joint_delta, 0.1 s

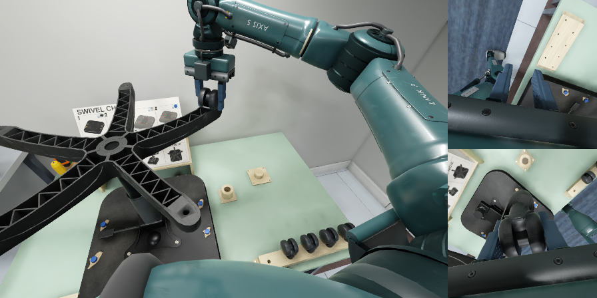R joints 99 32 -83 78 -83 102 -87, 530 -169 510, -3 3 -100, -71 -70 0, 47. L joints 46 121 -78 131 90 -56 -78, 198 473 335, 0 0 -100, 100 0 0, 30. Torso joints 433. Base. Head -22 44. Camera 106 -31 765, 67 -28 -69, -38 -92 0

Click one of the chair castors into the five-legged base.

R501491501480500500479490 B500500500 E501500
